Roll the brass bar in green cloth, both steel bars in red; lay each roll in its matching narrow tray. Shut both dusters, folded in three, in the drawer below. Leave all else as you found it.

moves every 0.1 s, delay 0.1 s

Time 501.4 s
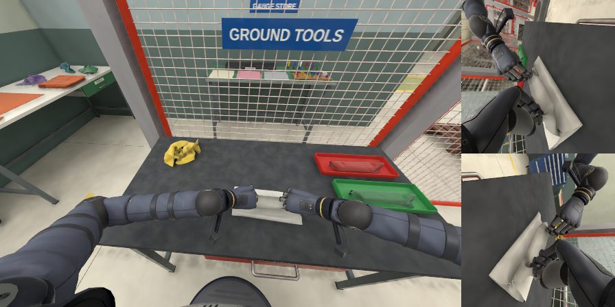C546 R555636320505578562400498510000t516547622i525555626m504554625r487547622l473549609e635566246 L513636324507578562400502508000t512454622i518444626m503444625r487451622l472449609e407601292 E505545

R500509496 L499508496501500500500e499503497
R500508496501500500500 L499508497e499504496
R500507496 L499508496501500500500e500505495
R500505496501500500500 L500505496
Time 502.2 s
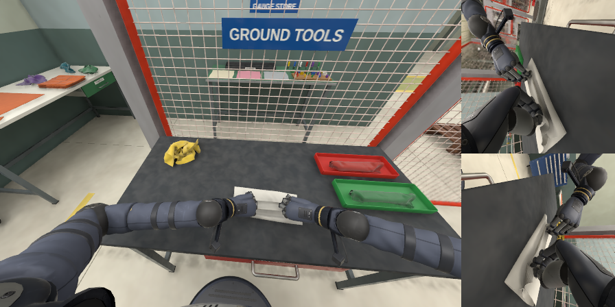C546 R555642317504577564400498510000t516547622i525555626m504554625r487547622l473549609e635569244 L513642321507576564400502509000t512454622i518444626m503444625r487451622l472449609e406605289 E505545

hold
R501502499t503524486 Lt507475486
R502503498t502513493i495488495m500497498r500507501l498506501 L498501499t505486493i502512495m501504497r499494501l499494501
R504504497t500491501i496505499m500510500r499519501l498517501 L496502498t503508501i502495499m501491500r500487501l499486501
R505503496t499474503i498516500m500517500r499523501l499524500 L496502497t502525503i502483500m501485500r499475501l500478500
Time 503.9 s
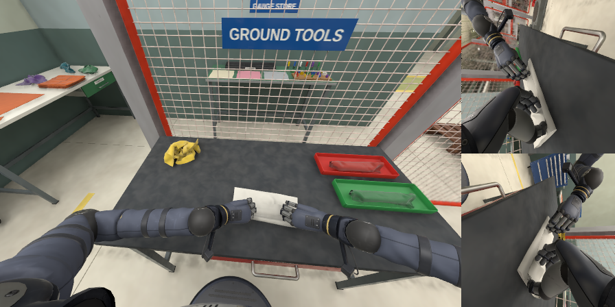C546 R559643310504577564400498510037t515523624i521577625m504574625r487573622l472575609e636566236 L508643315507576564400502508026t516468622i521426625m504429624r488428622l472426609e401605285 E505545

R501500494t500505499r500497500l500497500 L498500495t499504501i500499500
Rt500500501i500498500m500498500r500496500l500496500 Li500499501m500501501r500502500l500502500
Rt499497501i500499500 Lt500503501
hold
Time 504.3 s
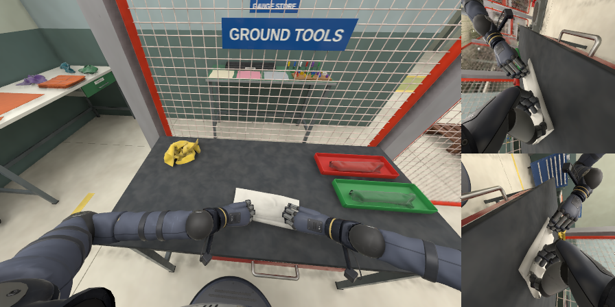C546 R559643309504577564400498510027t516530623i521574625m504570625r487569622l472571609e636566235 L507643314507576564400502508029t515472623i521425625m504430625r488431622l472429609e401605284 E505545

Rm500499500r500498500l500498500 Lr500501500l500501500
Rt500499500
Rt500498500 L500499499
R501498498 L499497498499500500500
R502495497499500500500 L498495497
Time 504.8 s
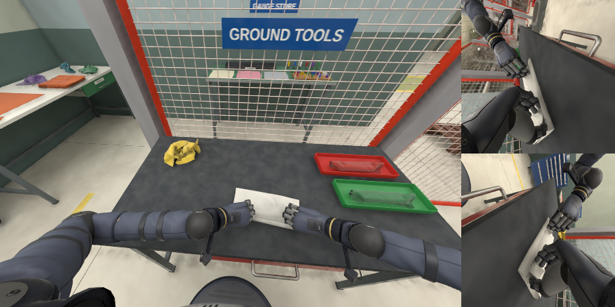C546 R559642308504577564400498510029t515527624i521574625m504569625r487567622l472569609e637565235 L507642313507577564400502508031t515473624i521425626m504430625r488433622l472430609e400605284 E505545

R503491496498500500500 L496492497498500500500
R505489496498500500500t500493500i500501500m500505500r500508500l500508500 L494489496497500500500t500507501i500501500m500496500r500493500l500493500
R506488496496501500500 L493487497496499501500m500495500
R507486497494503500500 L493486498494498501500t500506500
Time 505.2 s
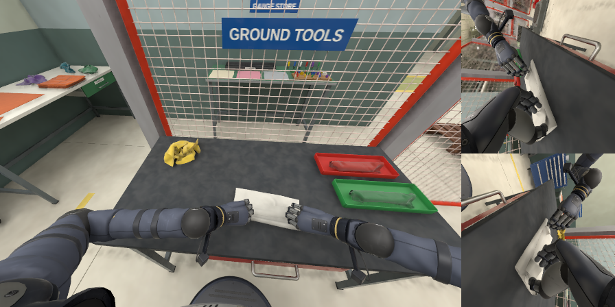C546 R562638306505579561401498510036t515522624i521574625m504572625r487572622l472574609e637560233 L505638312506579560400502508036t515478625i521426626m504427625r488428622l472425609e399602285 E505545

R509484497493504501500 L491485498493497500500
R510483497493504501500 L490483499493497500500
R510485498493503501500t500499501 L490485499494498501500
R507488499495502501500 L492488500495498501500
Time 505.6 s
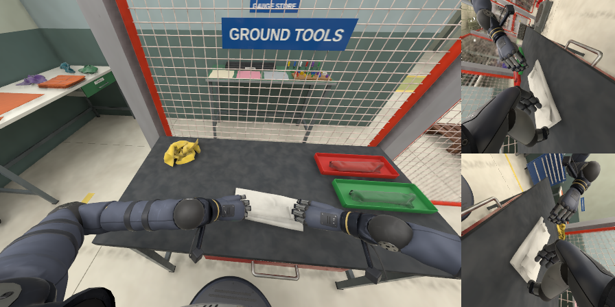C546 R566631305507585552401498516040t515520624i521574625m504574625r487574622l472577609e638556228 L501631311504585552400502504040t515480624i521426626m504425625r488426622l472424609e396597288 E505545

R504494499 L496493500497499500500
R501498500
hold
hold
R499499502498504501500t500505500i500496500m500496500r500495500l500495500 L501499501499496500500t500496500i500505500m500504500r500505500l501505500
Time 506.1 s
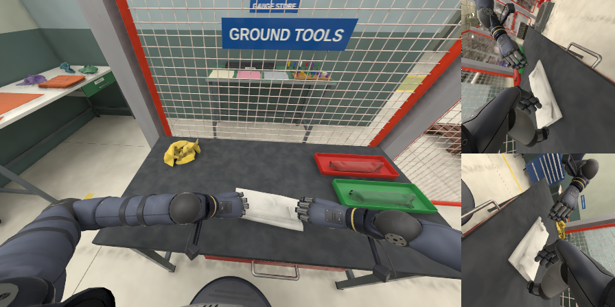C546 R567629305507586550401498517040t515519625i521574625m504574625r487574622l472577609e638555227 L499629311503587550400502503040t515480624i521426626m504425625r488426622l472424609e395596288 E505545

R498498503496509502500t500513500i500488500m500489500r500487500l500488500 L502499503497492499500t500488500i500513500m500512500r500513500l500513500
R498498505496513502500m500489500l500488500 L503498504495489498500m500512500
R497498506495515503500t500502499i500497500m500499500r500495500l500495500 L503498504494488498500t500491500i500506500m500505500r500506500l500505500
R497498506495515503500t501510497i500496499m500498499r500497500l500497500 L503498504494487499500t500497500i500503500m500504500r500503499l501503500
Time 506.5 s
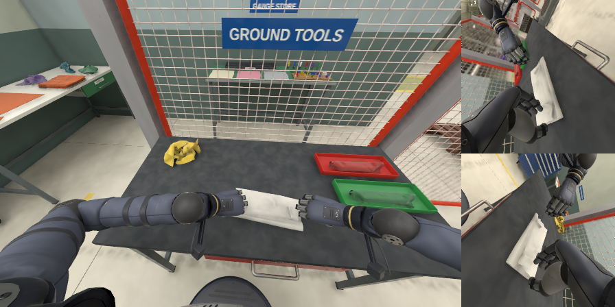C546 R566629306511589545404497529022t515529625i521565625m504565625r487564622l472567609e638556229 L500629312499589546400503492021t515472624i521436626m504435626r488436622l472434609e398598289 E505545

R497498506495515503500t500502500i500497500m500497500 L504498505494487499500t500502500m500501500
R497499507495516504500t501508498i500495499m500497499 L504498505495487498500t500496498i500505498m500504499r500501500e513506504
R497499507495516504500t502517494i500490497m500495499e499502514 L504499505495486498500t500498500i500501500m500502500e513506504
R497499507495516503500t500499501i500499501m500498501 L504499505494487498500t500494499i500503499m500502499
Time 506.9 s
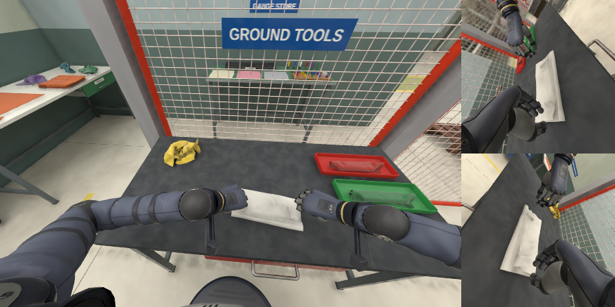C546 R565629309516593533416495554011t516535623i521561625m504562624r487561622l472564609e637558235 L502628313493593536405504469013t515468623i521441625m504439625r488438622l473437609e405602291 E505545

R497498507495516503500t500503500i500498500m500499500 L503499505494487499500t501490498i500505499m500502499
R497500506494515503500t500508497i500495498m500497499 L503499506495487499500t500501501i500499500m500499500
R497499507495515503500t499494501i500502500m500501500 L504500506495487498500m500499501
R498500507496516503500t499492502m500501501 L504500505495487498500
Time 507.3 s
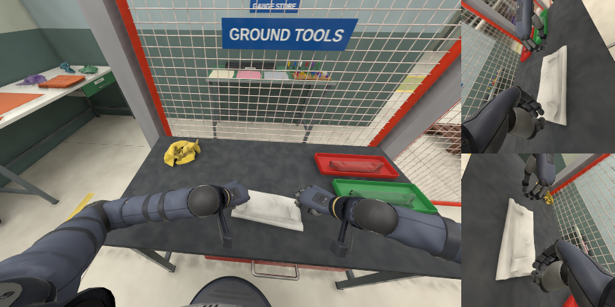C546 R564628311518596522429497570002t516541622i521557624m504560624r487561622l472564609e637560240 L503628315489596527412503453004t516461623i521444624m504440624r488438622l473437609e409605291 E505545

R498500506497516504500i500505502 L504500505495487497500
R497501506498515505500t500495502 L504501505496487496500
R497502506498515505500 L504502506497486497500
R497503507498516504500 L504503506497486497500
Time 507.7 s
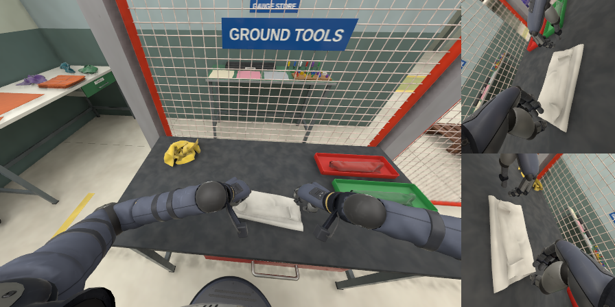C546 R563629314516598513448497585012t515534624i521561625m504561625r487561622l472564609e635562246 L505629317489598517424503435013t515467625i521440625m504439626r488438622l473437609e415608291 E505545

R498504507498516504500 L504504506497487496500
R498505506498516505500 L504505506497487496500
R497505506498516505500 L504505506497487496500
R497506506499515505500 L504506506497487496500
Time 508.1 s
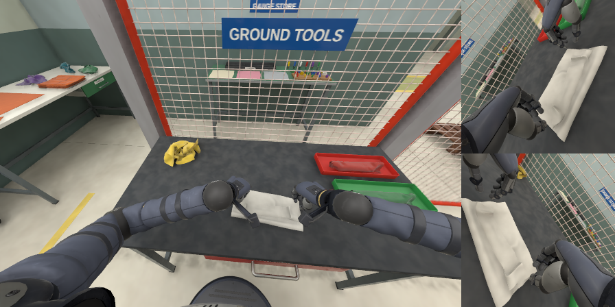C546 R562631317510599506474497597013t515533625i521561625m504561625r487561622l472564609e633567252 L507631320492599509441503419013t515467625i521440625m504439626r488438622l473437609e421613289 E505545

R498507507499515504500 L505507506497487496500
R498508506498516504500 L505508506497487497500
R498508506498515505500 L505507506497487497500
R498506505499512504500e495504510 L503506505497489497500
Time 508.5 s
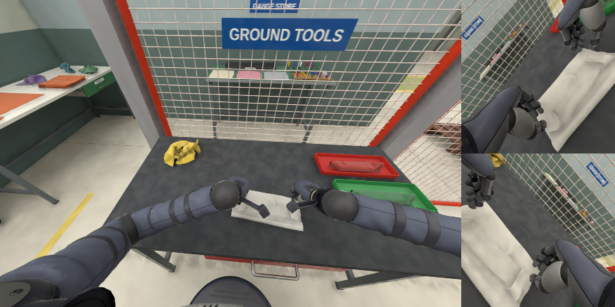C546 R560634319504600502495498600013t515533625i521561625m504561625r487561622l472564609e631571256 L509634322496600504457502410013t515467625i521440625m504439626r488438622l473437609e425615287 E505545

R498505504499509502500 L502505503498492497500
R499502502499505501500 L501503502
hold
L501500500500500500500
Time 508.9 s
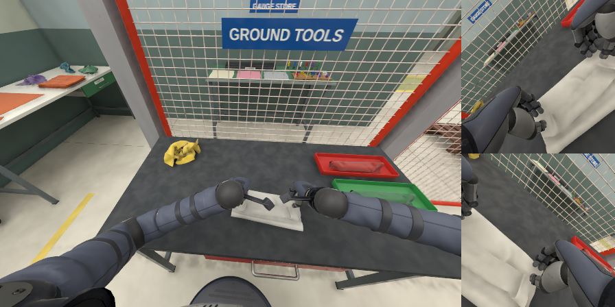C546 R560636321500600500510500600013t515533625i521561625m504561625r487561622l472564609e629573260 L510636324500600500468500405013t515467625i521440625m504439626r488438622l473437609e428617285 E505545

hold
hold
hold
R500504500500499500500 L500503502
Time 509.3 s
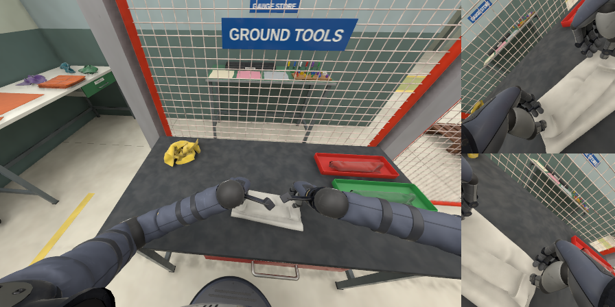C546 R560636321500600500510500600013t515533625i521561625m504561625r487561622l472564609e629573260 L510636324500600500468500405013t515467625i521440625m504439626r488438622l473437609e428617286 E505545

R500508500500498500500 L501508505
R501511499500497500500 L502511505e499498502
R500511499500497500500 L503511505499500500500e500499501
R500509500500498500500 L501509503
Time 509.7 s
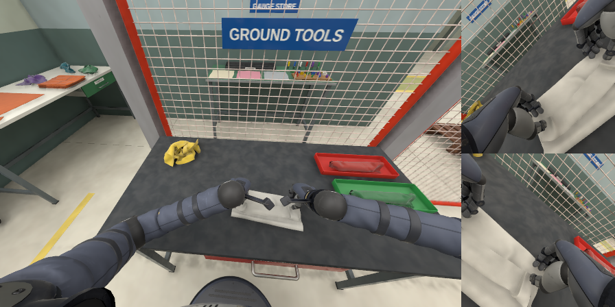C546 R560640320500600500506500600013t515533625i521561625m504561625r487561622l472564609e629574259 L511640326500600500468500405013t515467625i521440625m504439626r488438622l473437609e428617286 E505545

R500508500 L500508501500500500500
R500507499 L500507500
R500506500 L500506500
R500504500 L500504500
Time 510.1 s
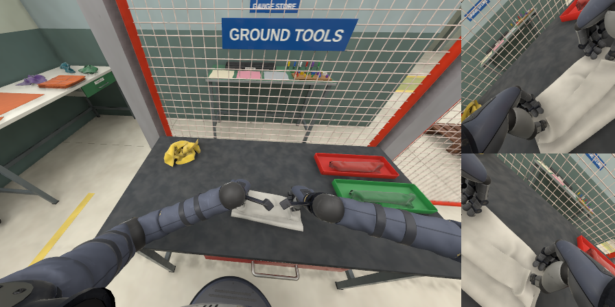C546 R560643320500600500505500600013t515533625i521561625m504561625r487561622l472564609e629575259 L511643327500600499468499405013t515467625i521440625m504439626r488438622l473437609e428618285 E505545

R500503500
R500504500 L500503500
hold
Lt500501500
hold
Rt500496500i500504500m500505501r500504500l500504500 Lt500505499i500496500m500496499r500497500l500496500
R500503499t500486500i500514500m500515501r501511499l500510500 L500503499t500515499i500488500m499486499r500491500l500488500
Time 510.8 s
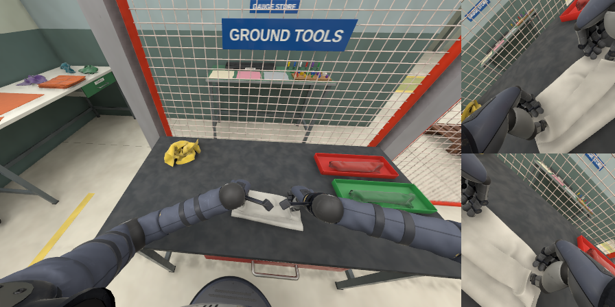C546 R560643321500600500505500600013t515533624i521561625m504560625r487561622l472564609e629575259 L511643327500600500468500405013t515467624i521440625m504439625r488438622l473437609e428618285 E505545

R500503498t501474499i500525499m500526500r501519499l499516501 L499503498t501526499i500480500m499475499r500485500l499481500
R500503497499500500500t501471498i500527498m500527499r501526498l500514500 L499502497t501529499i500478500m500474499r500487500l500486500
R501503496t501474498i500523498m500524499r500515499l501510499 L499502497t501525499i500481500m500480499r500489500l501492500
R501503497t500482498i500514498m500516499r499505500l501506499 L499502497t500517499i500487500m500488499r500492500l500495500
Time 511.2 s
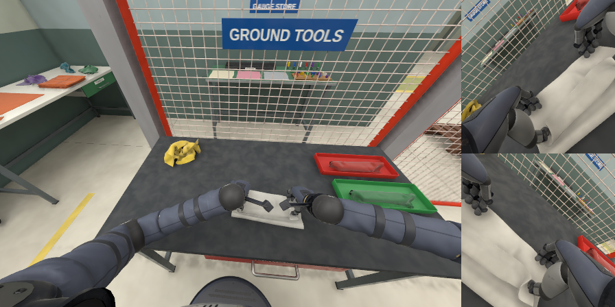C546 R560643320500600500505500600051t516515624i521582625m504579624r488579621l471579610e629575259 L511643326500600500468500405050t515486623i521423625m503418624r488425622l472420609e428618284 E505545

R500502497t500495500i500502500m500507500r499496501l500501500 L498502497t500506500i500497500m500494500r500497500l500499500
R500502497t500519501i500485501m500493501r500494501l500499500 L498502497t500484501i500510500m500505501r500501500l500502500
R500502497t501536498i500476501m500487501 L498502497t501468498i500520498m500512501
R500502496t502541495i500475499m500484500r500497500 L498502497t502461494i500523497m500515500
